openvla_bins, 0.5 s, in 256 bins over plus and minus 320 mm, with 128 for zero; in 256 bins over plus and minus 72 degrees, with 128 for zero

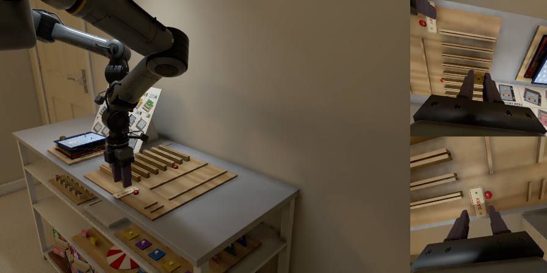R -270 144 1080, 2 94 34, 70 23 -67, 45. L -308 -26 1241, 2 94 34, -69 -24 69, 23. Base. Camera 555, -1 -94 -34

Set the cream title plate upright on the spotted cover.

128 135 130 128 127 128 131 128 128 128 128 128 128 52 128 128 128
